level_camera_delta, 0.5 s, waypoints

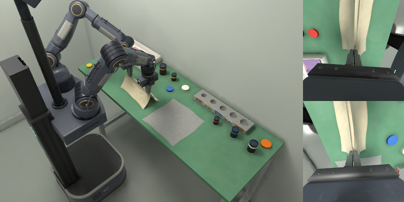R -41 1057 1109, 0 100 0, 80 0 59, 3. L -156 1058 1263, 0 100 0, -80 0 -59, 2. Base. Camera 2002, -2 72 70, 100 2 0

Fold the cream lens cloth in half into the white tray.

R490443520500498499503 L487443519501497499502 B500500500
